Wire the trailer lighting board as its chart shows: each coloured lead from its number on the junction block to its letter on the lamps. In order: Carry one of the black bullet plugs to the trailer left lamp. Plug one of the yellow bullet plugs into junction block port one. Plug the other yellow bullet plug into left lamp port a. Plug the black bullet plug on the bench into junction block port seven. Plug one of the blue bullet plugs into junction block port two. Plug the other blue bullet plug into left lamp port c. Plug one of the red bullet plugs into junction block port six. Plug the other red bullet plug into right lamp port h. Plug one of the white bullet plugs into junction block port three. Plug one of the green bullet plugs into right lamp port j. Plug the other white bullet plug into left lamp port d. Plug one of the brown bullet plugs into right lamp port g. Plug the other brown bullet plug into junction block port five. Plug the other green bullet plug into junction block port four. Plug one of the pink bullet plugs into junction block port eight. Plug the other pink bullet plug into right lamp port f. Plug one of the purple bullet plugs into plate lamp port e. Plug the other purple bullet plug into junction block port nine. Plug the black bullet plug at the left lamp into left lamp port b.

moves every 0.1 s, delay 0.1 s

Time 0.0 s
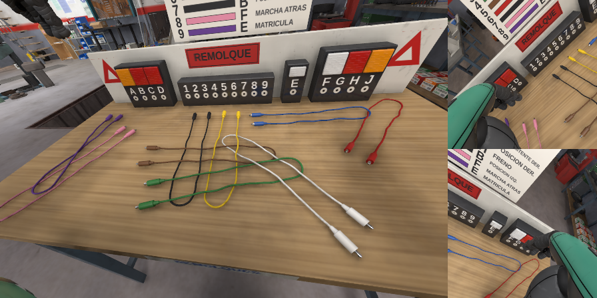C542 R550486319500600500529500596096t515488623i521606624m504606625r487607622l472604602e588495253 L430500316501600500471500404096t515512623i521394624m504394625r487393622l472396602e378509248 E518524

hold
R500497499 L500497499
R499490498e500489494 L500491498e499491497
R499482496501500500500e499479490 L499483497501500500500e498482494
R499474495e499470486 L499476496e497473491
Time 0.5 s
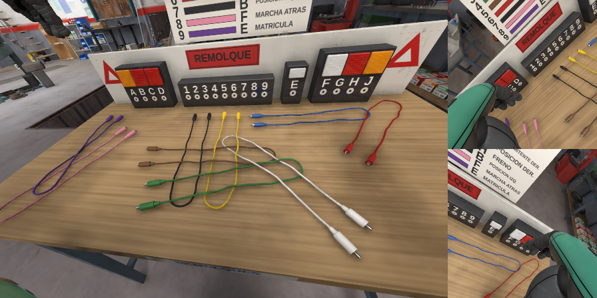C541 R550485319500600501529500596096t515488623i521606624m504606625r487607622l472604602e588495252 L430500317501600500471501404096t515512623i521394624m504394625r487393622l472396602e379508248 E518524

R499472496e497469488 L499473496e499468490
R500469499e494467488 L500470498e500463489
R500474501e495470490 L500473500e499466490
R500476501e496472490 L500476501e499468491
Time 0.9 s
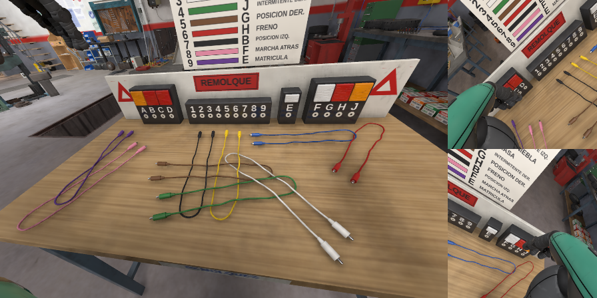C538 R552487325500600501530499595096t515488623i521606624m504606625r487607622l472604602e588495253 L432502323501600501470501405096t515512623i521394624m504394625r487393622l472396602e380508252 E518524

R500478500e497473491 L500477501e499471492
R500479500e497476492 L500479500e499473493
R500479500e497476493 L500479500e499473493
R500479501e497476493 L500480501e499473493
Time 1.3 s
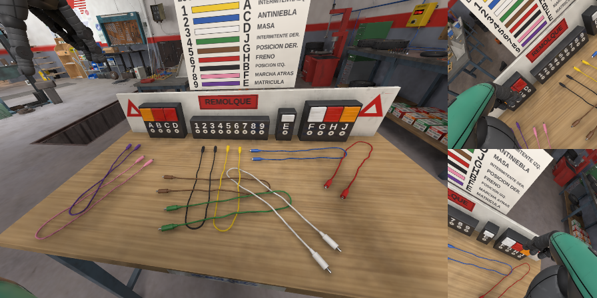C535 R554489329500600501530499595096t515488623i521606624m504606625r487607622l472604602e588497255 L434505328501600501470501405096t515512623i521394624m504394625r487393622l472396602e382509255 E518524

R501480501e497476493 L500479501e499472493
R501480501e497476494 L500479501e499473494
R501479501e496475494 L500478500e500472494
R500479501e495475494 L501479501e500473495
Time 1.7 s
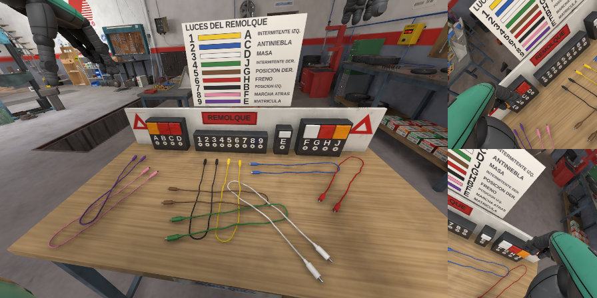C533 R556492334500600501530499595096t515488623i521606624m504606625r487607622l472604602e588499257 L435507334501600501470501405096t515512623i521394624m504394625r487393622l472396602e383509257 E518524

R500481502e496477495 L501481501e500474496
R500486502e498479496 L501485502e499477497
R501491502499500500500e501484496 L500490502500500500500e498483498
R501498502 L500498502
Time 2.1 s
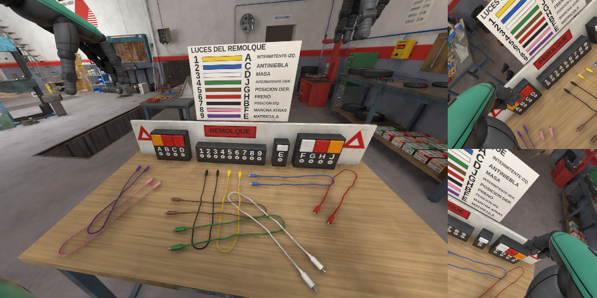C531 R558496339500600501531499595096t515488623i521606624m504606625r487607622l472604602e588500259 L437511338501600501469501405096t515512623i521394624m504394625r487393622l472396602e384508260 E518524

hold
hold
L501498500500500500500
hold
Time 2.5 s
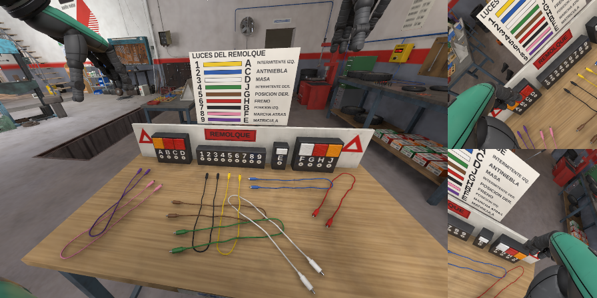C530 R558498340500600500531500595096t515488623i521606624m504606625r487607622l472604602e588500259 L437512340501600500469500405096t515512623i521394624m504394625r487393622l472396602e384508260 E518524

L500498498
B503500499
B510500496
B517501493
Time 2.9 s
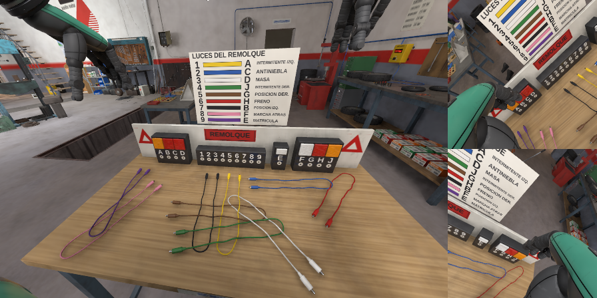C530 R558497340500600500531500595096t515488623i521606624m504606625r487607622l472604602e588500260 L438512339501600500469501405096t515512623i521394624m504394625r487393622l472396602e384508261 E518524

B517501493
hold
hold
hold
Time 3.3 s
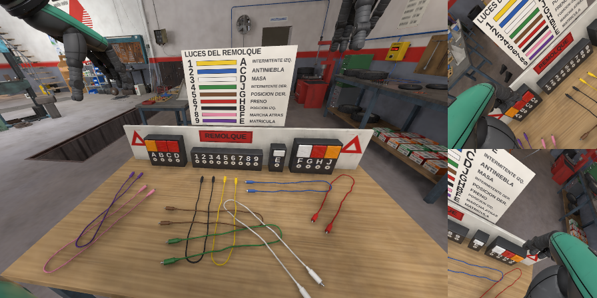C531 R558498340500600499531501595096t515488623i521606624m504606625r487607622l472604602e588499257 L437513339501600499469499405096t515512623i521394624m504394625r487393622l472396602e384508258 E518524

hold
hold
hold
hold
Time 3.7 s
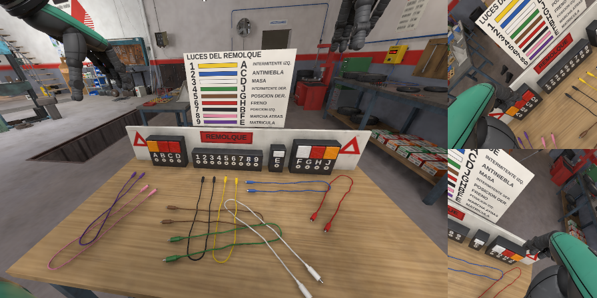C530 R558497340500600500531500595096t515488623i521606624m504606625r487607622l472604602e588500260 L438512339501600500469500405096t515512623i521394624m504394625r487393622l472396602e384508260 E518524

hold
hold
hold
hold
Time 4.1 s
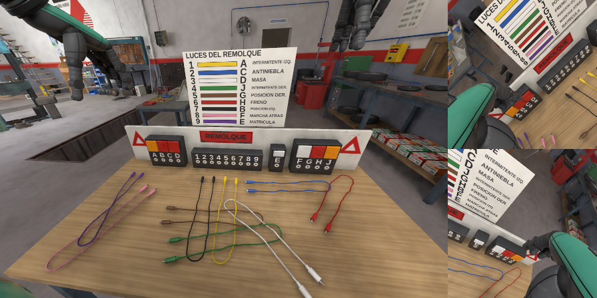C530 R558497340500600500531500595096t515488623i521606624m504606625r487607622l472604602e588499260 L438512339501600500469500405096t515512623i521394624m504394625r487393622l472396602e384508261 E518524

E494507
E476529
E452558
E434580
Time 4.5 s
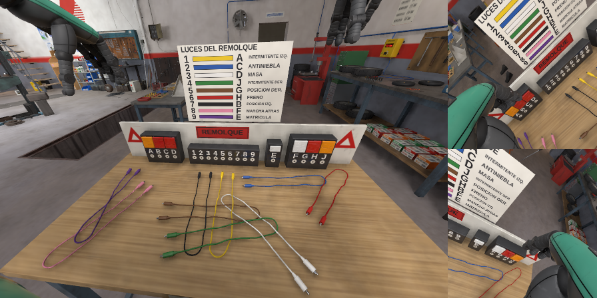C533 R553496343500600500527500596096t515488623i521606624m504606625r487607622l472604602e587498263 L433511337501600500473500404096t515512623i521394624m504394625r487393622l472396602e383507256 E515527

E433581
E451559
hold
hold
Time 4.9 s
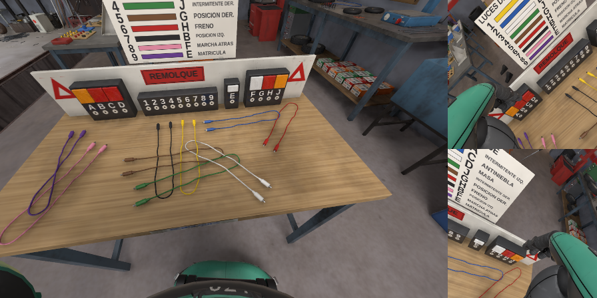C551 R524490355500600500502500600096t515488623i521606624m504606625r487607622l472604602e576492286 L408505320501600500498500400096t515512623i521394624m504394625r487393622l472396602e380501229 E501544

hold
hold
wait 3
Li499500500m500505500r500501500
Li497500500m500529496r500518501l500505503
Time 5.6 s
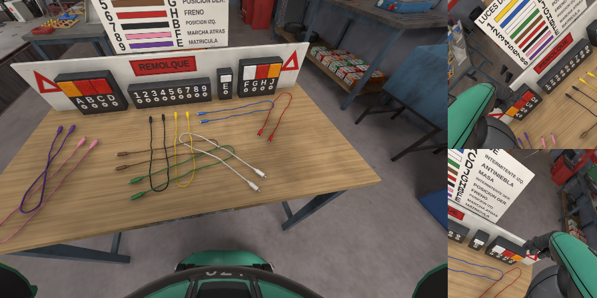C552 R521490356500600500500500600096t515488623i521606624m504606625r487607622l472604602e574492288 L406504318501600500500500400096t515512623i521394624m504394625r487393622l472396602e380500227 E500546

Li496500500m501554477r500547490l503533506
Li495500500m502553460r502563461l507560489
Lm502532455r503545449l507558460
Lm501511470r502520460l502531454
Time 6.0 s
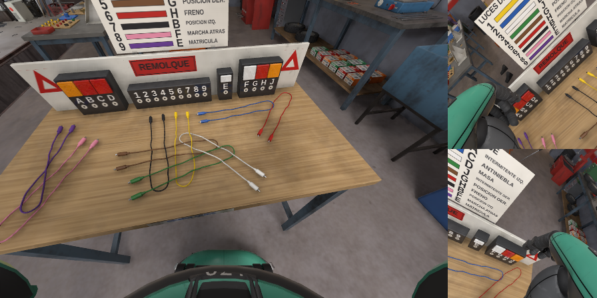C552 R521490356500600500500500600096t515488623i521606624m504606625r487607622l472604602e574492288 L406504318501600500500500400077t515512623i517395624m505445604r488441611l476430608e380500227 E500546

Ll501506468
Lr500501493l501500491
Lr500500495l501500496
Rm500499500 Lr500499496
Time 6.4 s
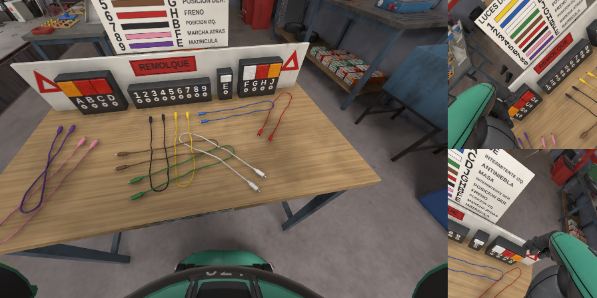C552 R521490356500600500500500600096t515488623i521606624m504606625r487607622l472604602e574492288 L406504318501600500500500400072t515512623i515395624m506456575r490460570l478461562e380500227 E500546

Ri498500500m500485500r500492501l500499501 Lr500500498l500500499
Ri496500500m500453485r500462496l502480507 Lr500500499l500500499
Ri495500500m501445465r502437471l505448498
Rm502457453r502446450l507437471
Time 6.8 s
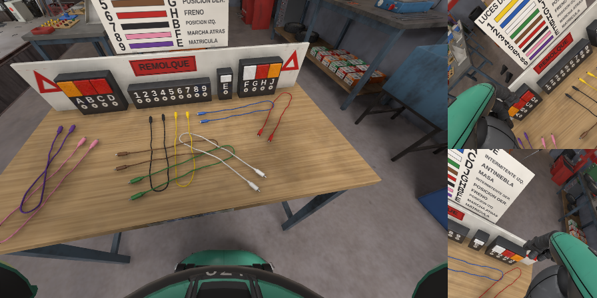C552 R521490356500600500500500600093t515488623i519606624m504587624r487594623l472600605e574492288 L406504318501600500500500400072t515512623i515395624m506456574r490460566l479462560e380500227 E500546

Ri498500500m502481463r502472451l505457452
Rr501495472l502486460
Rl500500482
Rr500501497
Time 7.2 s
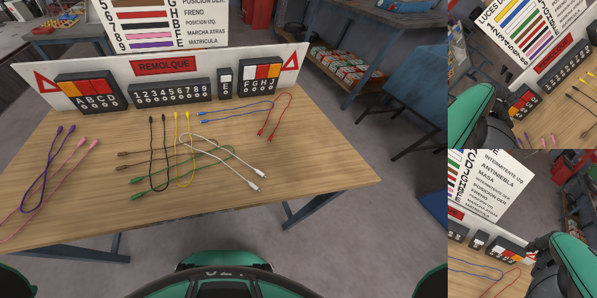C552 R521490356500600500500500600071t515488623i516605624m506544576r490540570l478538565e574492288 L406504318501600500500500400072t515512623i515395624m506456574r490460566l479461559e380500227 E500546

Rr500500498l501500498
L500500500
L500500502501499499500
L499501504503499498500
L498503508505498496500
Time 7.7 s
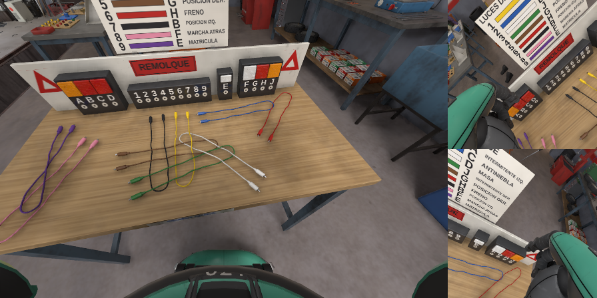C552 R521490356500600500500500600071t515488623i516605624m506543574r490540566l479539560e574492288 L406504319501600501501501400072t515512623i515395624m506456574r490460566l479461559e380500227 E500546

R500500500 L498504511507497494500e495511499
L498504514508496493500e495512498
L499504517510496491500e494515499
L501505521512496489500e493520501
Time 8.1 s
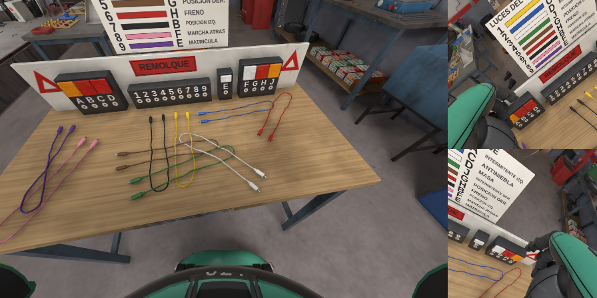C552 R521490356500600500500500600071t515488623i516605624m506543574r490540566l479539560e574492288 L406506324509599511505510401072t515512623i515395624m506456574r490460566l479461559e378504227 E500546

L503505524514496487500e492524502
L507504526516497485500e492527505
L514501527517498483500e492530507
L521499528518500482500e493532511
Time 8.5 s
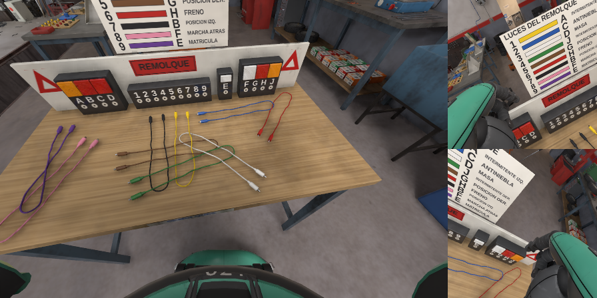C552 R521490356500600500500500600071t515488623i516605624m506543574r490540566l479539560e574492288 L408507335527591531514528405072t515512623i515395624m506456574r490460566l479461559e375513228 E500546

L529495528520502481500e495531514
L535489527522504482500e496531517
L537482524525506486500e499529518
L531475519529506497500e499521517
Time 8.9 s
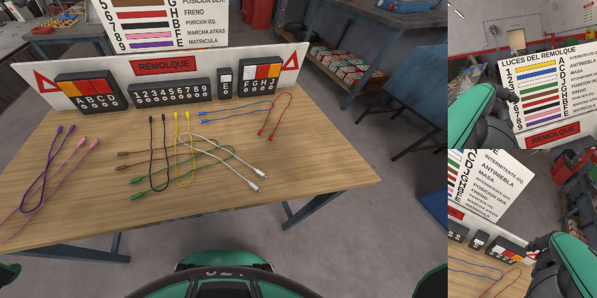C552 R521490356500600500500500600071t515488623i516605624m506543574r490540566l479539560e574492288 L421504346548571552520549415072t515512623i515395624m506456574r490460566l479461559e373525233 E500546

L520475514532503511500e500510510
L509479510533500526500e500502503
Re500500499 L503487508532498537500e500498499
L503493507532497544500
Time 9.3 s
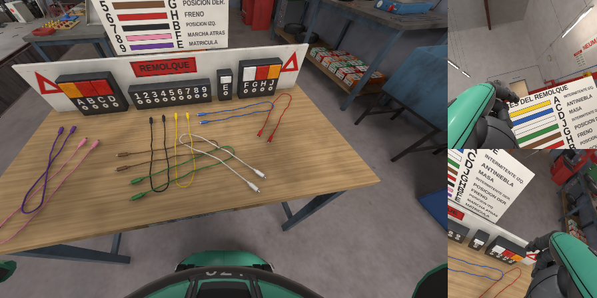C552 R521490356500600500500500600071t515488623i516605624m506543574r490540566l479539560e575492288 L427495353534551579497585447072t515512623i515395624m506456574r490460566l479461559e373531237 E500546

L506500504533498549500
L512506501533499552500
L518510498533500555500
L523515494533502556500
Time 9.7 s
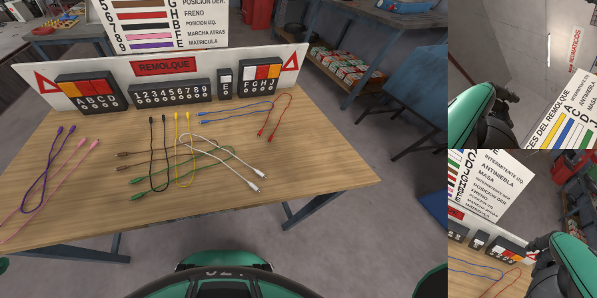C552 R521490356500600500500500600071t515488623i516605624m506543574r490540566l479539560e575492288 L429494355507528596445581481072t515512623i515395624m506456574r490460566l479461559e373529236 E500546

L527521490533504556500
Re499502501 L529529487532506557500
Re500501502 L531538483532509557500e500501495
L530540479533512557500e499497494
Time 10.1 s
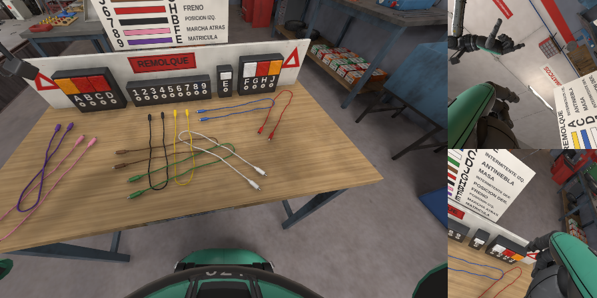C552 R521489356500600500500500600071t515488623i516605624m506543574r490540566l479539560e574491287 L442502350508483598401513511072t515512623i515395624m506456574r490460566l478461559e373528233 E500546

L532557473533516560500e498504496
Re499501501 L528565471532519560500e500503494
L520567473528520554500e499502495
L513570471526523552500e499501496
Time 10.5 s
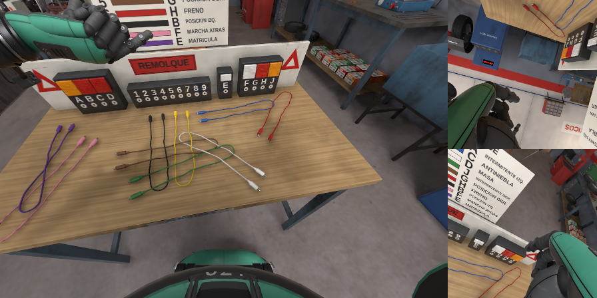C552 R521489356500600500500500600071t515488623i516605624m506543574r490540566l479539560e574491288 L454521341547465581422440519072t515512623i515395624m506456574r490460566l478461559e373529233 E500546

Re500500501 L507574469523525551500e500504496
L499572469521526549500e499504496
L492566471520526546500e500504498
Re499501501 L485561476517526544500e500504499
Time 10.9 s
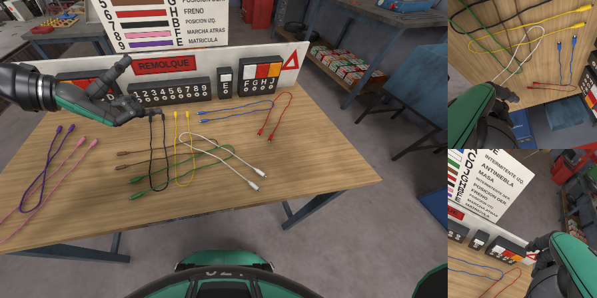C552 R521489356500600500500500600071t515488623i516605624m506543574r490540566l479539560e574492288 L457551328586490549485401507072t515512623i515395624m506456574r490460566l478461559e372530230 E500546

L481550483516524542500e500503502
Re500499501 L477539491516522539500e500503504
Re502497499 L474531496515520537500e500503505
L471522502514518536500e500502505
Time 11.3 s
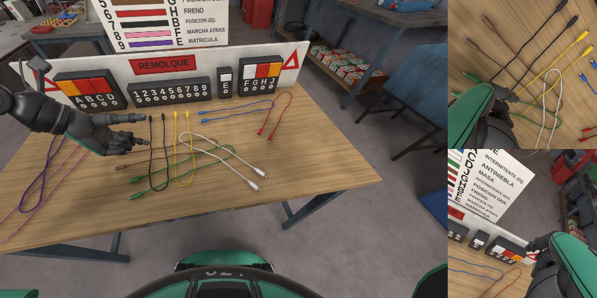C552 R521489356500600500500500600071t515488623i516605624m506543574r490540566l479539560e574492288 L450573320592533522538409480072t515512623i515395624m506456574r490460566l478461559e372532230 E500546

L470518505512515534500e500500506
L469513507511513532500e500500505
L470508508510512531500e500500504
L471503509509511529500e500501504
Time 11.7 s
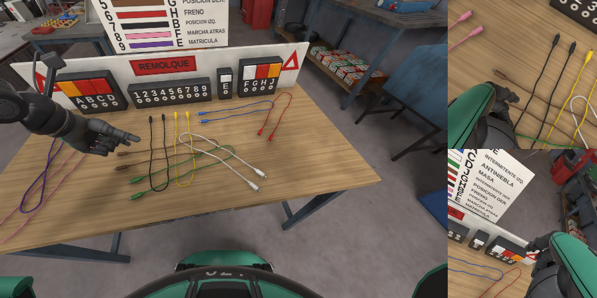C552 R521490356500600500500500600071t515488623i516605624m506543574r490540566l479539560e574492288 L435582322568572513569444454072t515512623i515395624m506456574r490460566l478461559e373532232 E500546

L472500509508509527500
L473497509508507524500
L476495509507506522500
L479493508506505519500
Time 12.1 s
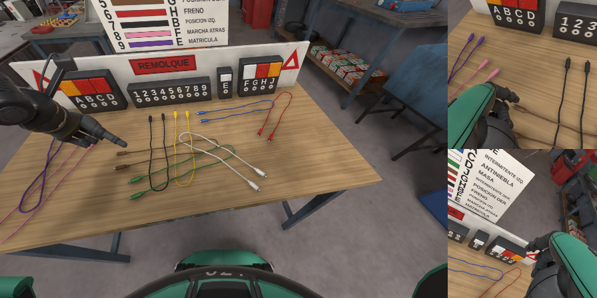C552 R521489356500600500500500600071t515488623i516605624m506543574r490540566l479539560e574491288 L424582325544589515576472442072t515512623i515395624m506456574r490460566l478461559e373532233 E500546

L482493507504504517500
L485493505504503514500
L488494504503502512500
L491495503502501509500
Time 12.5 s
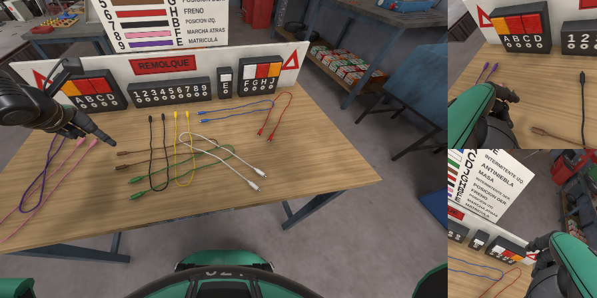C552 R521489356500600500500500600071t515488623i516605624m506543574r490540566l479539560e574491288 L416580327524595518577492437072t515512623i515395624m506456574r490460566l478461559e373532233 E500546

L494496503502501506500
L496497502501501504500
hold
hold
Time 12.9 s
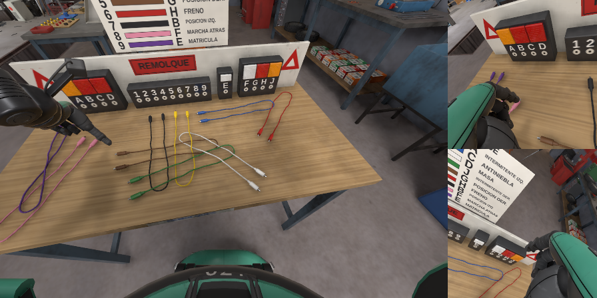C552 R521489356500600500500500600071t515488623i516605624m506543574r490540566l479539560e574491288 L413579329516597520577500436072t515512623i515395624m506456574r490460566l478461559e373532234 E500546

hold
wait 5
R508510497500504501500t500504501i500496501 L503504509500492500500t500496501i500510502
R518522493500508502500t500510501i499491501 L507508521500483500500t500490501i500516501
R531538490500513504500t500511501i500489501 L513514537500473500500t500489501i500516497
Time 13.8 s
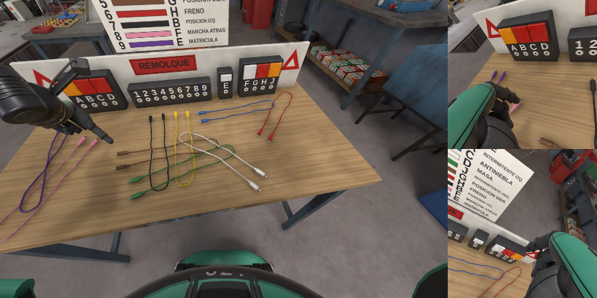C552 R524493355499600500505500600065t515492624i515601625m506543574r490540566l479539560e579494288 L414580332515597521583499444063t515508624i515404625m506456574r490460566l478461559e374532242 E500546

R539549487500516505500t500512500i500487497 L517518548501465501500t500488500i500512491
R543555485501517506500t500510495i500487490 L519523554501461501500t500490495i501511483
R543554484501517505500t500512488i501486483 L520525555501461501500t500488488i501511486
R540552483501517505500t501512483i501489486 L518526554500464501500t500488483i501510491
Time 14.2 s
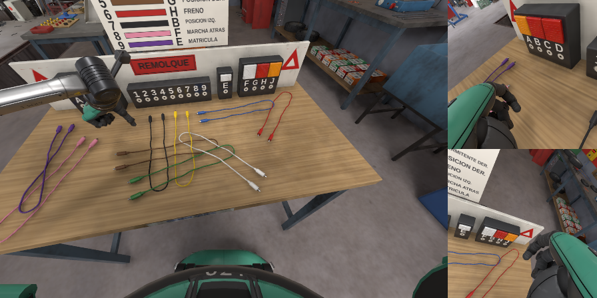C552 R537511350492600503524499597043t515505622i515584619m506543574r490540566l479539560e595503285 L419588350505597525599499484041t515495622i516420612m506456574r490460566l478461559e382534266 E500546

R538550483500517504500t501510486i501490492 L517526552501467501500t501490486i501510498
R539551484501517504500t501511492i501490498 L514526543501475501500t501488493i501505500
R541553484501517504500t500510498i500495500 L512524532501484501500t501489497i500505500
R541554483502516504500t500505500i501495500 L507519520501493500500t500495499i500503500
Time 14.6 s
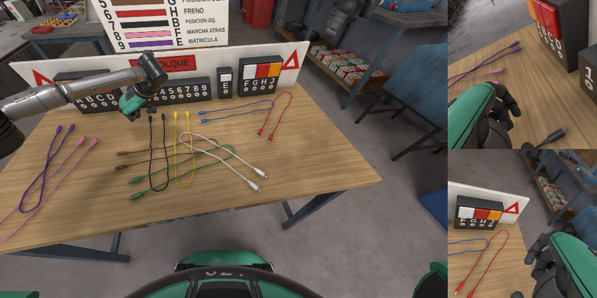C552 R553531343487599507546499589022t517519606i517571608m506543574r490540566l479539560e611515275 L426598369494597525597500524022t517480607i517430608m506456574r490460566l478461559e407540290 E500546

R541553482502516504500i500497500 L503515511501498500500
R541553482502515504500 L499508504t500501500i500502500
R540554482502515503500t500501500 L499504501t500498500
R540555483503514503500t500504500i500499500 Lt501497500
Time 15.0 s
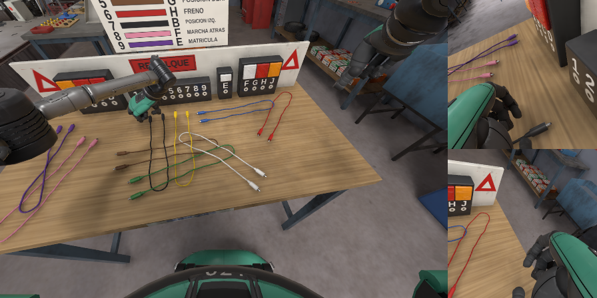C552 R571556336484598514566500575017t517523607i517567608m506543574r490540566l479539560e625528255 L427603373493597525596500528017t517476606i517433608m506457574r490460566l478461559e415543295 E500546

R540554483503513503500t500502499i500497499 L500500500t501500500
R536546485502510502500i500499500 Lt501498499i501504498m500500499r500499499
R528536488501506501500t500501499i500498499 Lt500499500i500501500m501500500r500499500
R518524492t501502500i500501500 Lt500497499i501503499m500500499r500500499
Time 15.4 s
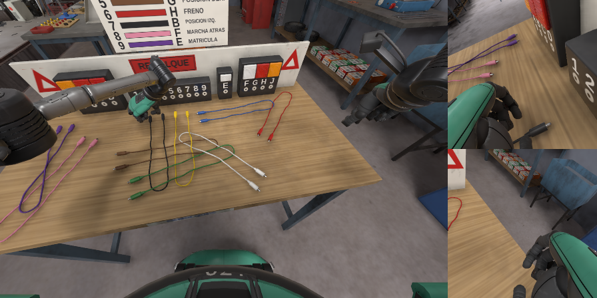C552 R584573331483597520576500566014t517525606i517566608m506543574r490540566l479539560e629531241 L427603373493597525596500528014t518474606i518435607m506457574r490460566l478461559e415543295 E500546

R512516495500501500500 Lt500499501i500498501m500500501r500500501
R506508498
Li499498501
hold
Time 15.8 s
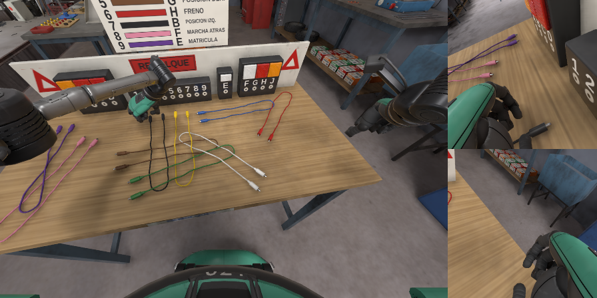C552 R588579329483596520576500565012t517527606i517567607m506543574r490540566l479539560e630532235 L427603373493597525596500528013t517473606i518433608m506457574r490460566l478461559e415543295 E500546

R500499500
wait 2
L499512502
L498524505
L498529504
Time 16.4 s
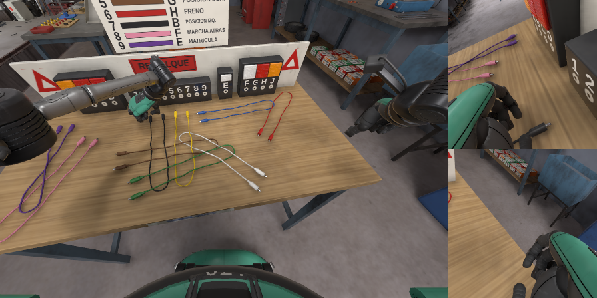C552 R588579329483597520576500564012t517527606i517567607m506543574r490540566l479539560e630532235 L427605374493597525596500528013t517473607i517433608m506457574r490460566l478461559e416544295 E500546

L499522503
L499514501
L500508500
hold
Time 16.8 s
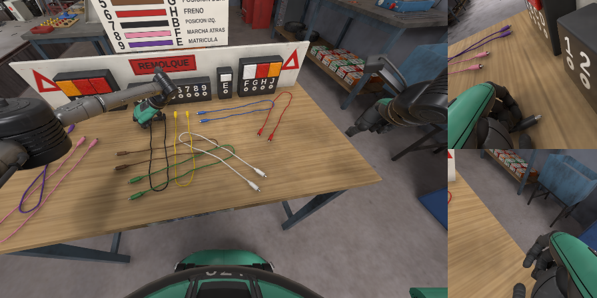C552 R588579329483597520576500564012t517527606i517567607m506543574r490540566l479539560e629532235 L426613375493597525596499528012t517472606i517433608m506457575r490460566l478461559e419548295 E500546

L499507500
Lt499501501
Lt499502502
hold
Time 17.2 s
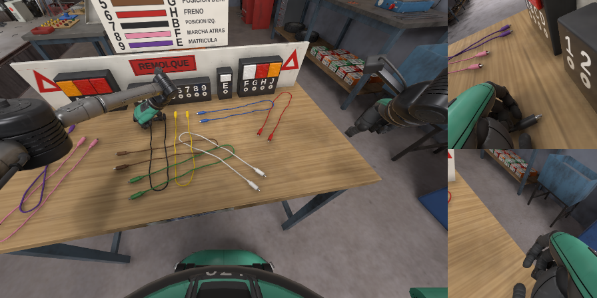C552 R588579329483596520576500564012t517527606i517567607m506543574r490540566l479539560e629532235 L426614375493596526596499528012t518472605i517433607m506457575r490460566l478461559e419548296 E500546

L499505500
L500502501
L500501502t499502503
L500501502
